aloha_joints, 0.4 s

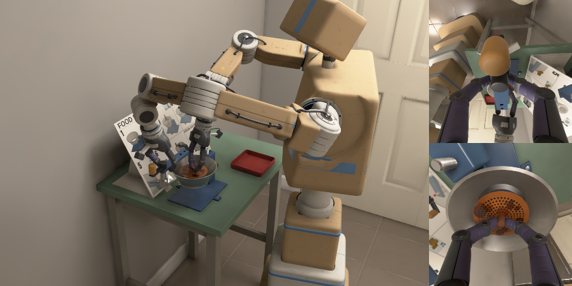R joints 102 -4 -117 82 -53 5 44, 433 -4 127, 18 17 -97, -71 71 0, 9, tips 0 -12 146, 0 14 147. L joints 114 23 -122 75 -59 42 -47, 464 186 235, -9 -33 -94, 96 -27 0, 21, tips 0 19 145, 0 -19 146. Torso joints 564. Base. Camera 19 1304 964, 22 -85 -48, -97 -25 1
[1.994, 0.396, -2.125, 1.309, -1.030, 0.733, -0.822, 0.17, 0.000, 0.019, 0.145, 0.000, -0.019, 0.146, 1.781, -0.076, -2.049, 1.430, -0.922, 0.088, 0.768, 0.07, 0.000, -0.012, 0.146, 0.000, 0.014, 0.147, 0.564, 0.000, 0.000, 0.000]

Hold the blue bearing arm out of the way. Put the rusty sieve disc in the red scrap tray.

[1.993, 0.396, -2.125, 1.309, -1.029, 0.731, -0.821, 0.05, 0.000, -0.004, 0.135, 0.000, 0.013, 0.129, 1.959, 0.125, -1.980, 1.720, -0.987, 0.133, 0.838, 0.00, 0.000, 0.000, 0.141, 0.000, -0.005, 0.139, 0.565, 0.000, 0.000, 0.000]
